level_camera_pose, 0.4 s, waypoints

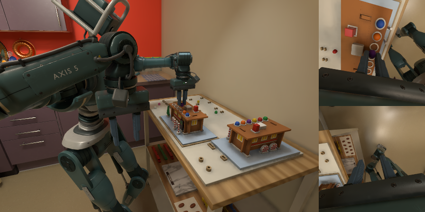R -82 224 339, 0 100 0, -91 0 -41, 40. L 109 287 740, 0 100 1, -95 1 -33, 16. Base. Camera 446, 0 38 92, 100 0 0
R479556335500600500409500459040 L527572435500600501405501467016 B500500500

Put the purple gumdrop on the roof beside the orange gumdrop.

L527576433500600500405500467012
